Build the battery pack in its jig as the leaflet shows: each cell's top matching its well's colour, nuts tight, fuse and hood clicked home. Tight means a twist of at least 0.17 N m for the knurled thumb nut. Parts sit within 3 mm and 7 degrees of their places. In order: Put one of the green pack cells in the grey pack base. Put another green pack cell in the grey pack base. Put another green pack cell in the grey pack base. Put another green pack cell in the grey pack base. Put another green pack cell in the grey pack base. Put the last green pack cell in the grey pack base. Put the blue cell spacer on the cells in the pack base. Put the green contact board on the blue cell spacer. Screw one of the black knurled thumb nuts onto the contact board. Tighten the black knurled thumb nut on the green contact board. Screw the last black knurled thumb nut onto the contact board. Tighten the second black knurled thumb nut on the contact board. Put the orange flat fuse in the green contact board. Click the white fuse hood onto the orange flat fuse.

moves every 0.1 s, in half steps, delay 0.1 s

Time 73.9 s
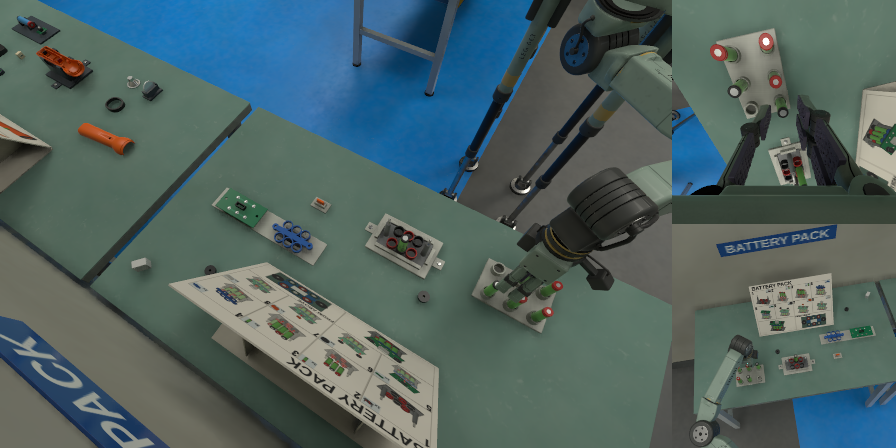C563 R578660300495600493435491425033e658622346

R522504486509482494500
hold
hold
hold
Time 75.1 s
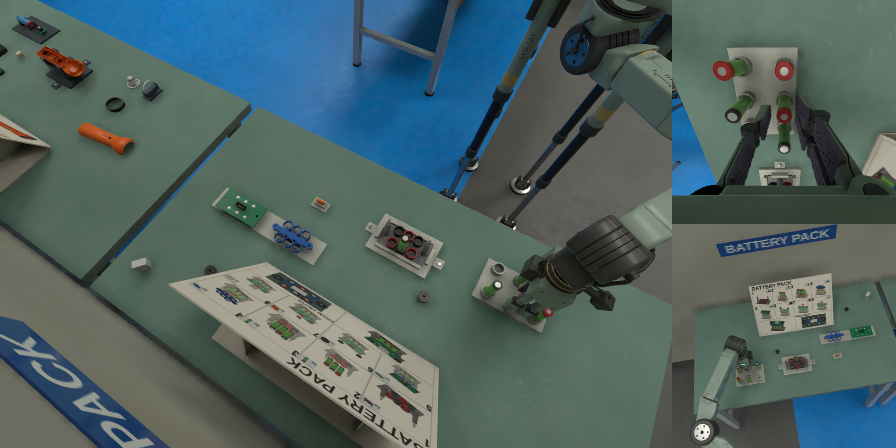C563 R583671297500600500447500415033e658623345

hold
hold
hold
hold
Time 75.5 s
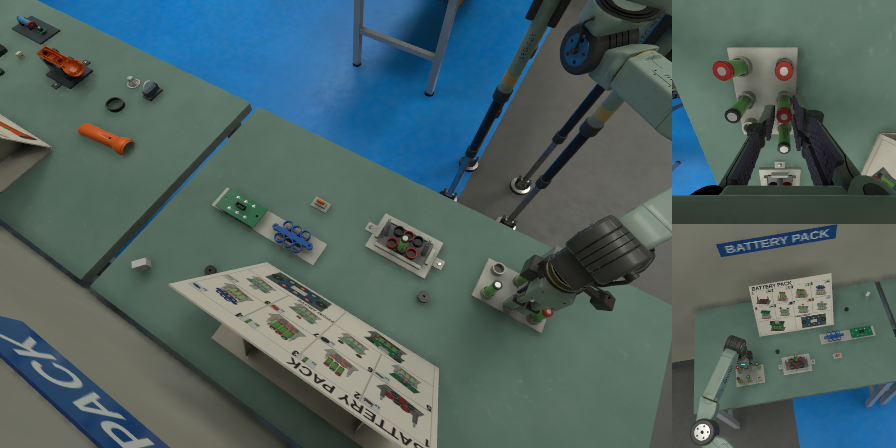C563 R583671297500600500447500415019e658623345

hold
hold
hold
hold
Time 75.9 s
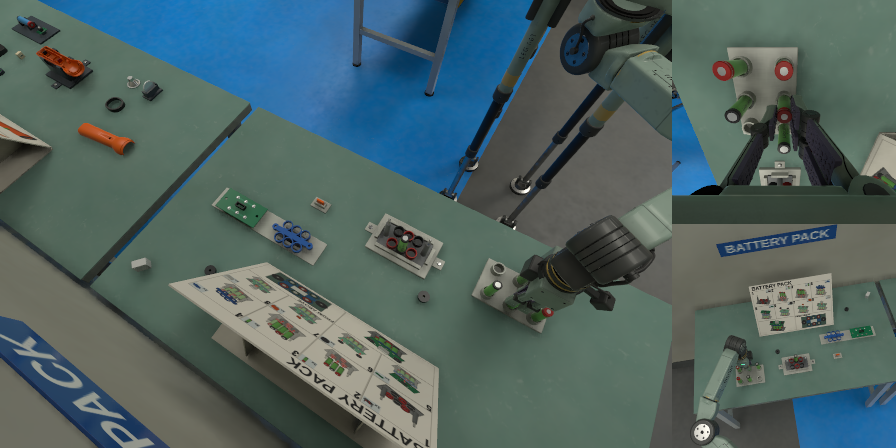C563 R583671297500600500447500415016e658623345

hold
R500468500
R499436502
R488406506
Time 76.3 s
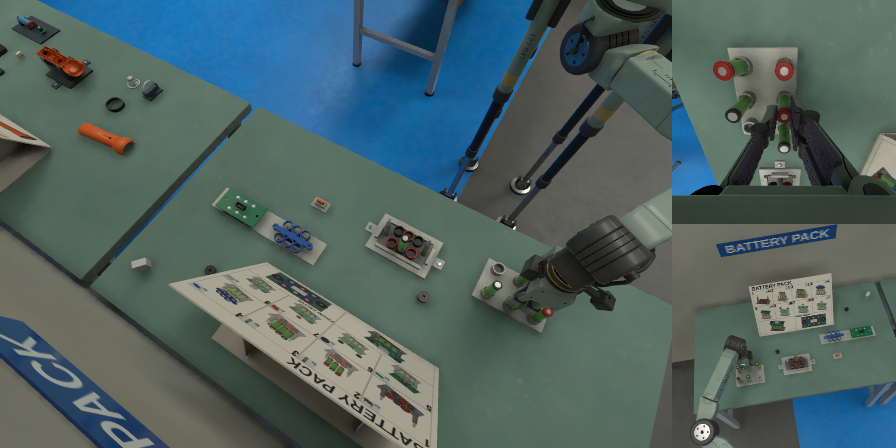C563 R583670296500600500447500415016e658622346

R474404516
R446422533500504500500
R421450548500508500500
R404474558500510500500
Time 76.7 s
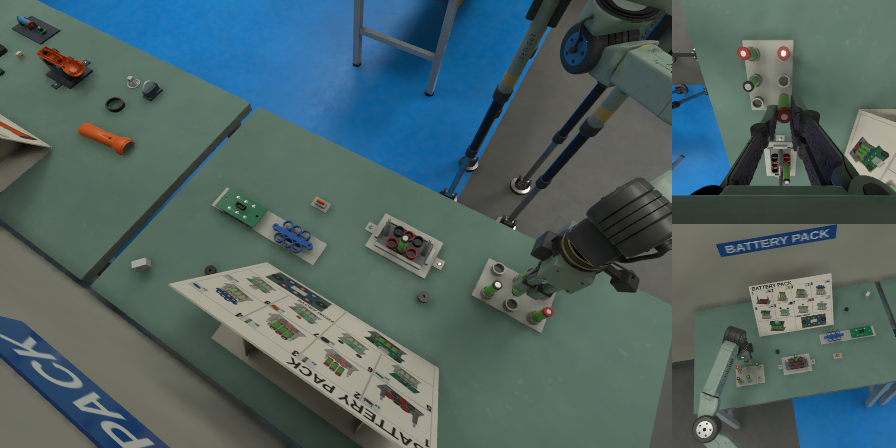C563 R578651300500600500446500416016e651613347

R399488559500510500500
R398496561500508500500
R399498559500508500500
R398498561500508500500e417502511
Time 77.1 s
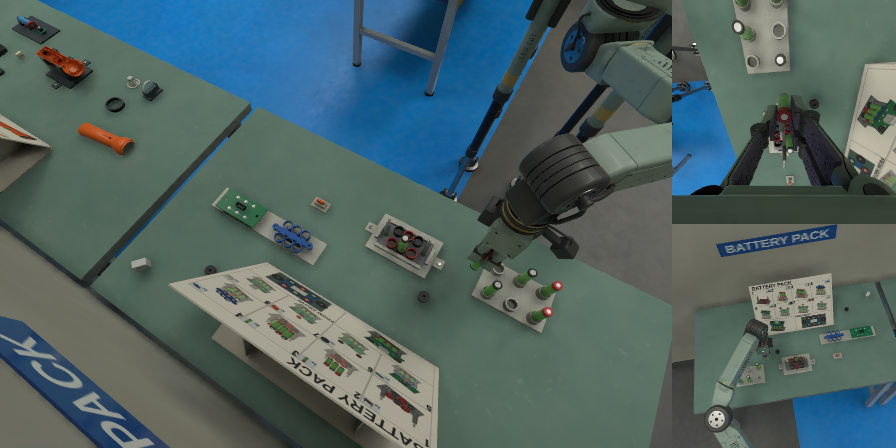C563 R557648312500600500441500419016e637610348

R399498562500508500500e415504514
R400498560500510500500
R407498555499508502500
R422498546499506502500
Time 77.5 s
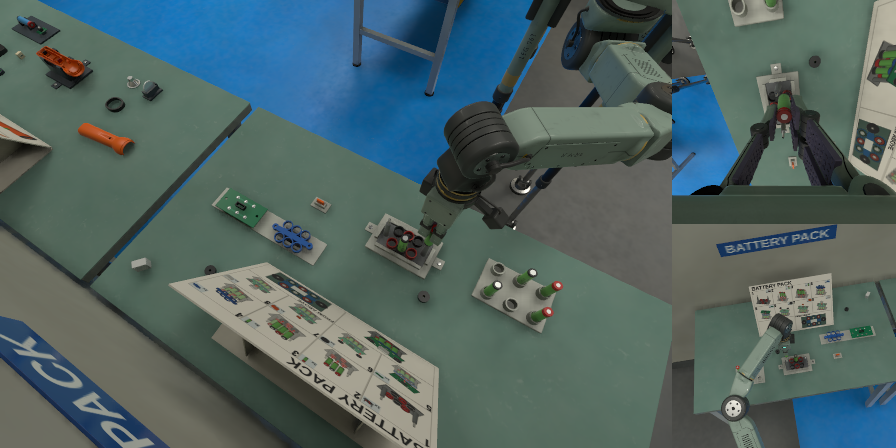C563 R537647324501600501436501423016e619610351

R446498533499504502500
R471498517
hold
hold
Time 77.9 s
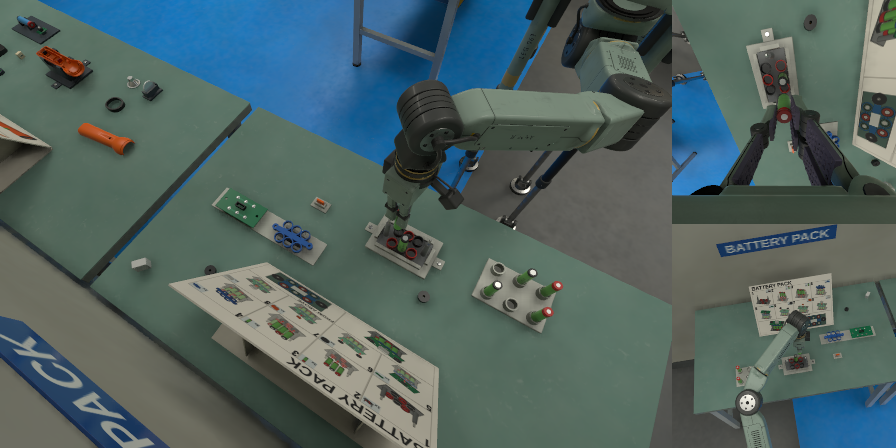C563 R524647331500600500433500425016e608610355

hold
R502524501502500501500
R503550499503500502500
R502572497
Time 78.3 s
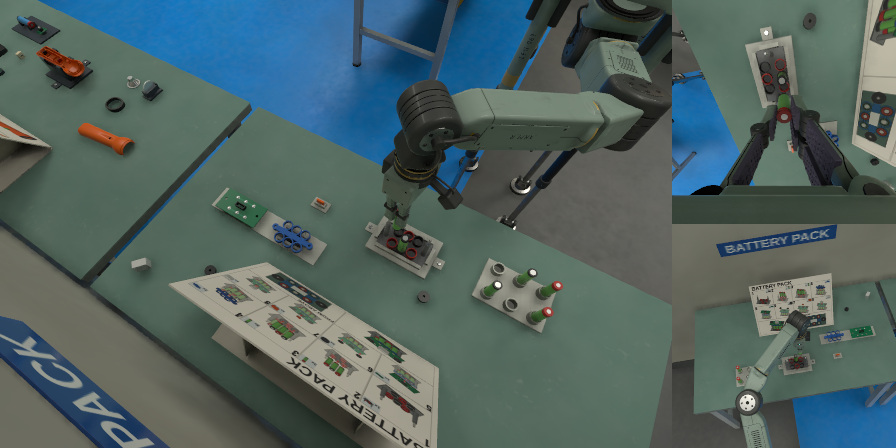C563 R524648331500600500433500425016e609611354

R501576498
R500566500
R501550498
R500532500
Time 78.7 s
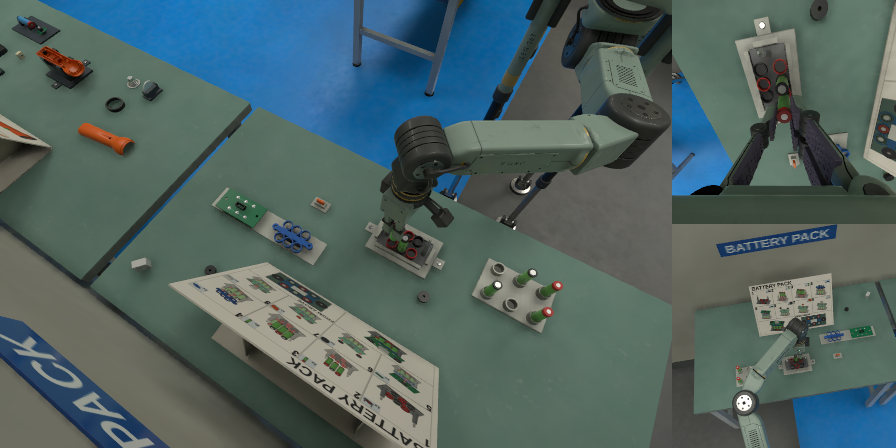C563 R525663331499600501433501425016e612618351

R500522500
R500518500
R500518500
R500512500
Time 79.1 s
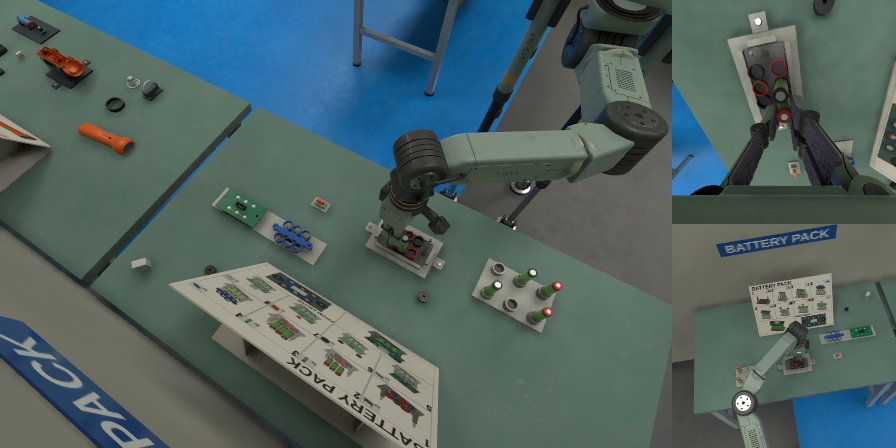C563 R525668331499600501433500425016e612620350

hold
hold
R500500500500500500510
R500500500500500500506
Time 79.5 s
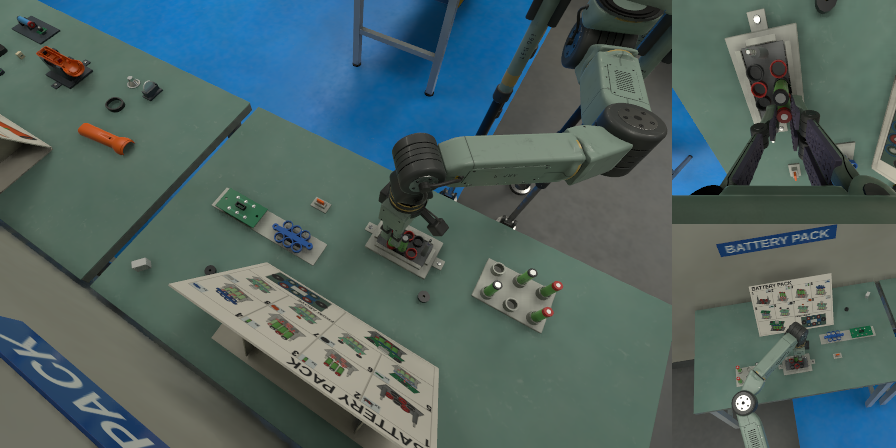C563 R525670331499600501433500425016e613621350

hold
hold
hold
hold
R501472498
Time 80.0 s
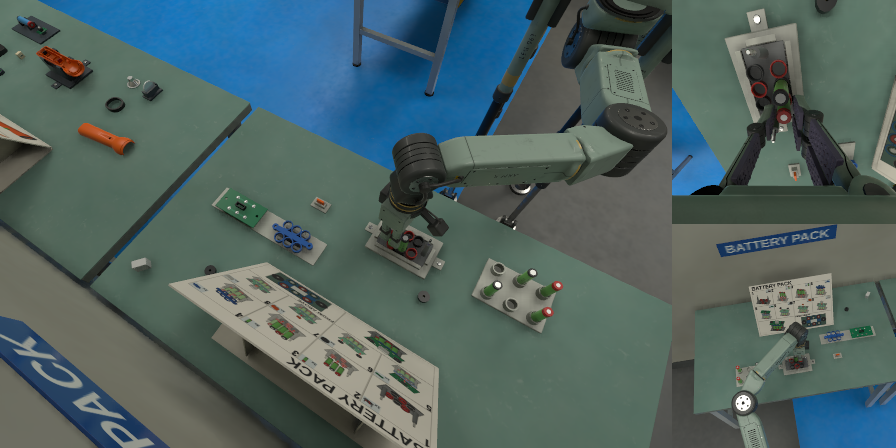C563 R525670331499600501433500425022e613621350

R508446496
R532434481
R561448464500498500511
R585466447500486500500
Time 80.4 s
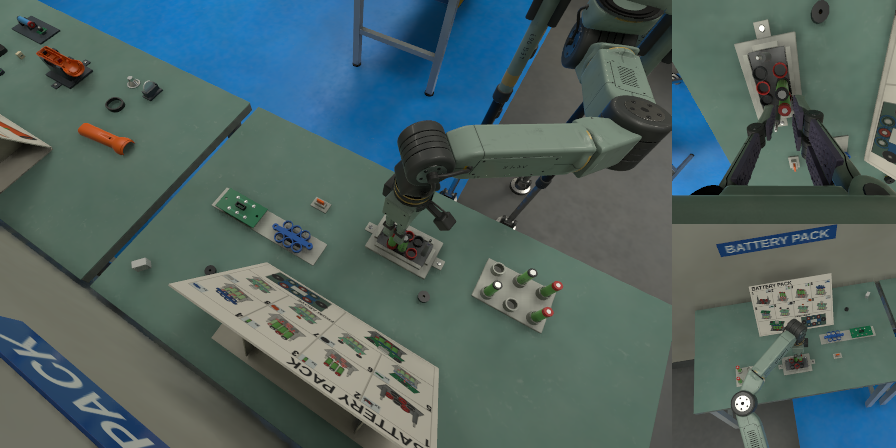C563 R527661330499600501433500425022e614617350

R593484445500474500500
R595496444501472498500e581502485
R595500444501476498500e574504488
R595504444501478498500e572506491
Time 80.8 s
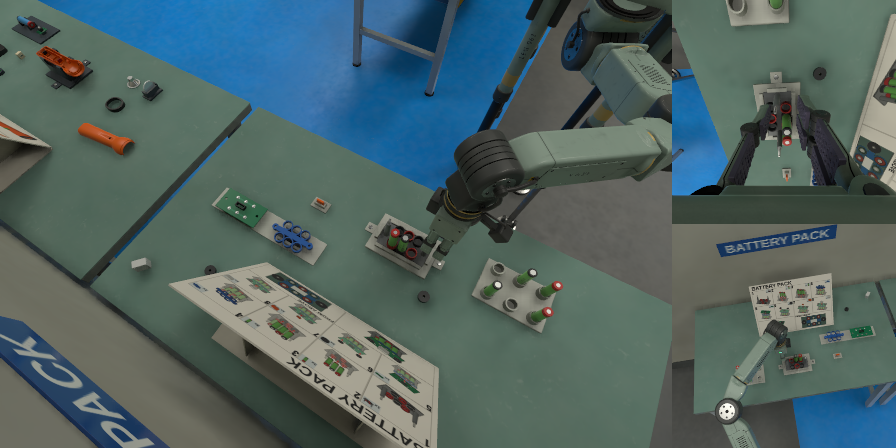C563 R545657319499600501445500417033e630614347

R597502443499480497500
R597502443499480497500
R593502445500476500500
R596502442500470500500
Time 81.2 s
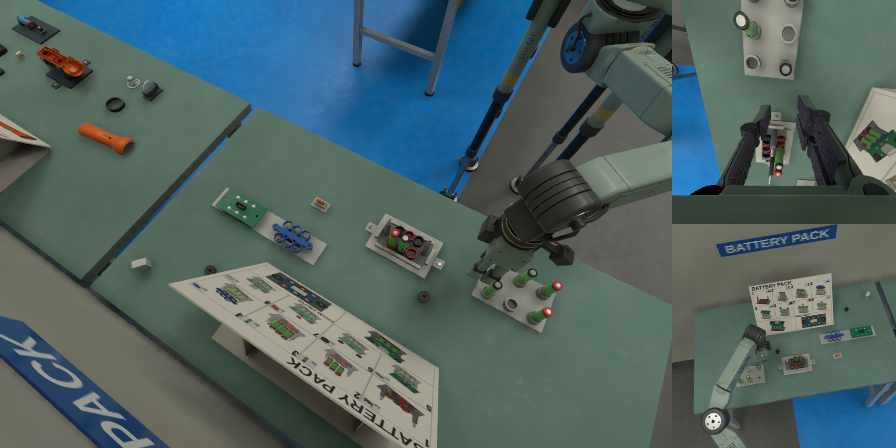C563 R565657307499600501457500409033e645615346

R592504444501468498500
R590506448499476497500
R585510451498488499500
R564514464500496500500
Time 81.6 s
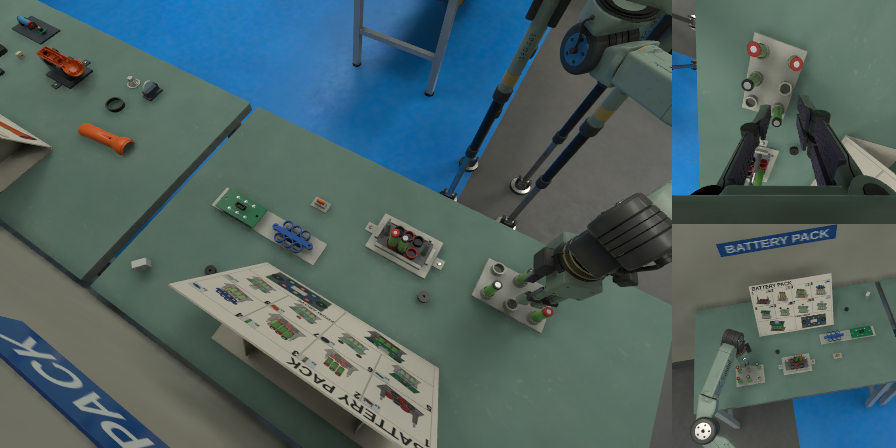C563 R584658296499600501477501403033e657615347

R541516475500498500500
R516512487
hold
R500500500
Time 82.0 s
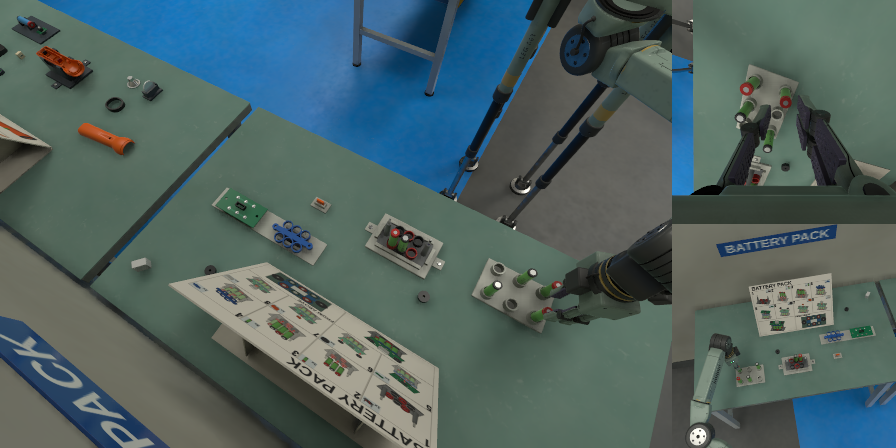C563 R594661290499600501479500402033e662617348

hold
R500504500
R498524499501498498500
R498544499
R498552499
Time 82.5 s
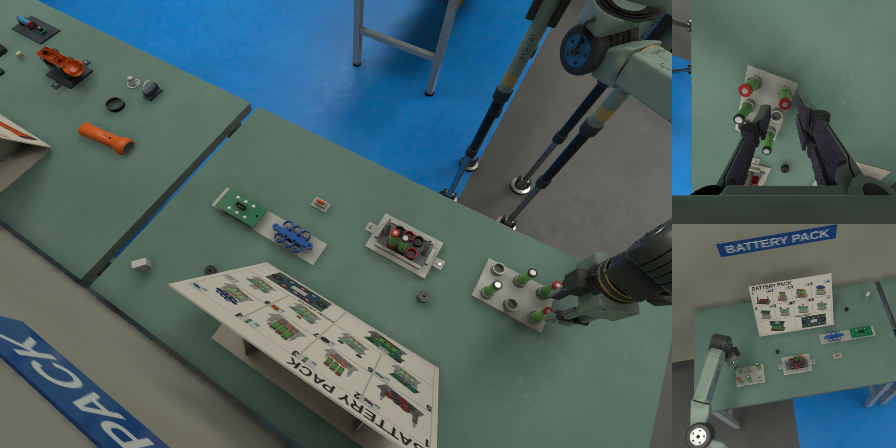C563 R594662290500600501479501402033e662617347

R500544500498500499500
R500526500
hold
hold
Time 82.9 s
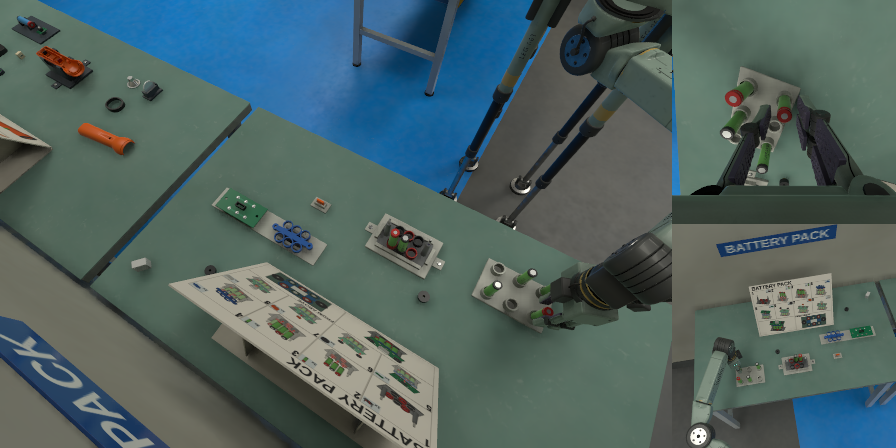C563 R594671290501600500480500402033e663621347

R500500500500500500467
hold
hold
hold
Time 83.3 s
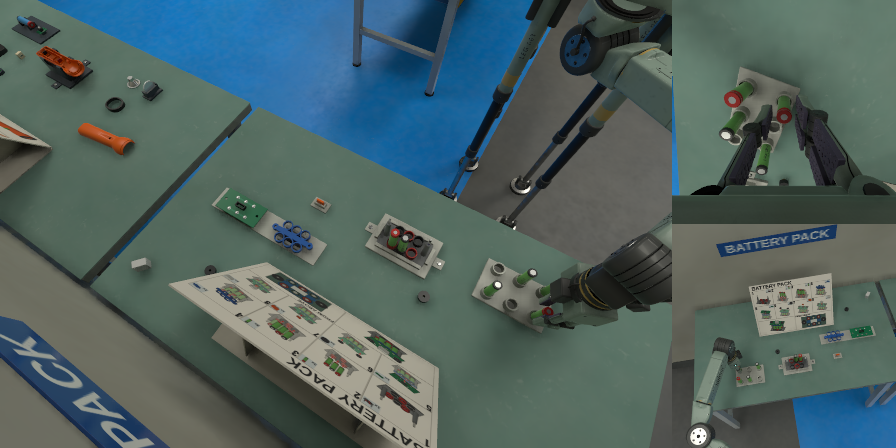C563 R594671290501600500480500402026e663621347

hold
hold
hold
hold
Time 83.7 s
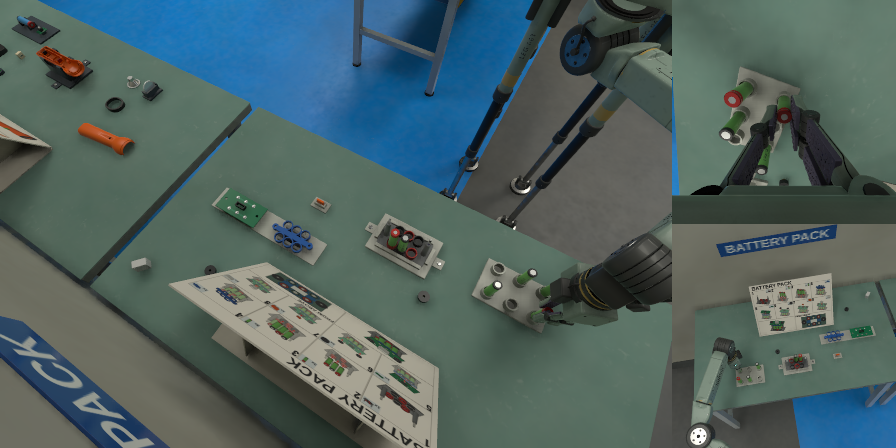C563 R594671290501600500480500402016e663621347

hold
hold
R500472500
R499444502
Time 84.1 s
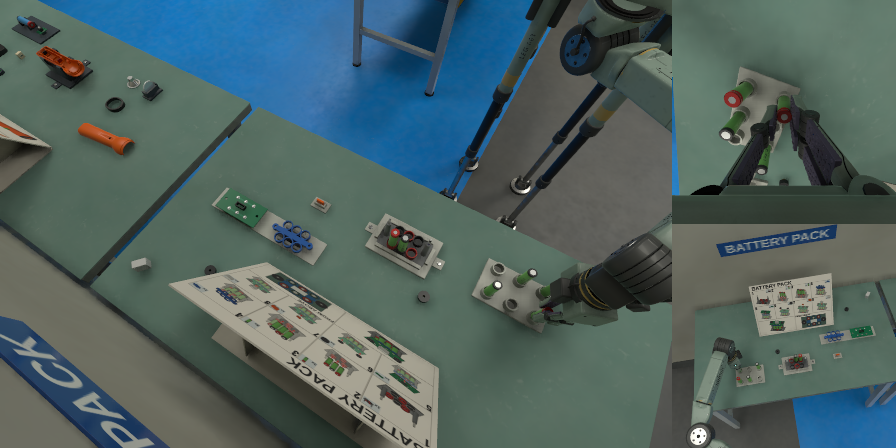C563 R594671290501600500480500402016e663621347

R495416504
R487410508e477464506
R462420523500502500500
R435444538500504500500
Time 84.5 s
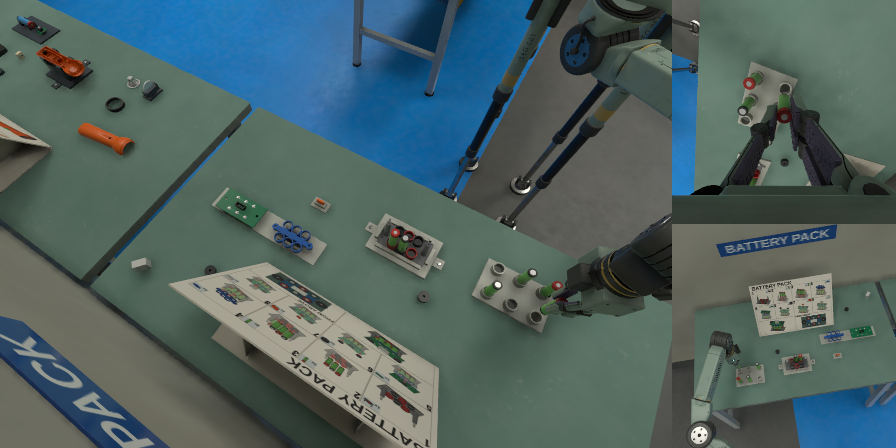C563 R592654291500600500480500402016e660615348

R417468550500506500500
R410480552500508500500
R409492554500510500500
R409496554502510501500
